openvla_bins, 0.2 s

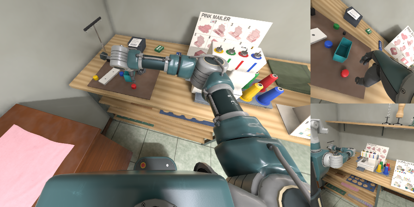R -109 -158 610, 0 52 86, 35 -80 48, 50, tips 15 15 125, 24 79 125, 7 80 125, -10 40 66, -21 39 60. Base. Head 0 59. Camera 543, 0 -51 -86

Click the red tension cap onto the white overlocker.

113 136 140 128 128 128 132 128 128 128 128 128 128 128 128 128 128 128 128 128 128 128 128 128 128 128 128
